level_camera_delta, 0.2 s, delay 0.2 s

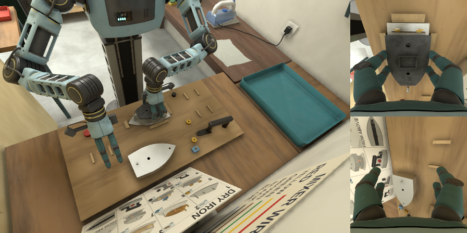R -151 573 224, 19 90 -39, -46 43 78, 112, tips 19 -64 131, 19 64 131, -19 64 131, -19 -64 131. L -20 632 447, -1 100 -1, 49 0 -87, 76, tips 19 45 131, 19 -48 131, -19 -47 131, -19 45 131. Base. Camera 1507, 11 83 54, 99 -13 0

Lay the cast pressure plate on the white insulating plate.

R500500500500500500499t500500500i500500500m500500500r500500500 L500516500500500500485t500476498i500537495m500536495r500465495 B500500500
